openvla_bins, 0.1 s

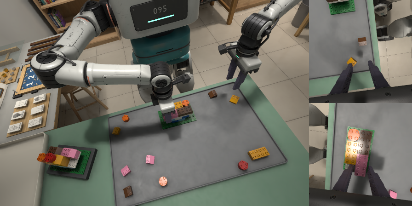R 53 51 693, 14 52 84, 22 81 -54, 44. L 339 -92 696, 15 52 84, -22 -81 54, 47. Base. Camera 1470, -15 -52 -84

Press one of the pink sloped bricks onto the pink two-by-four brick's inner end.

126 123 120 128 128 128 94 128 128 128 128 128 128 94 128 128 128
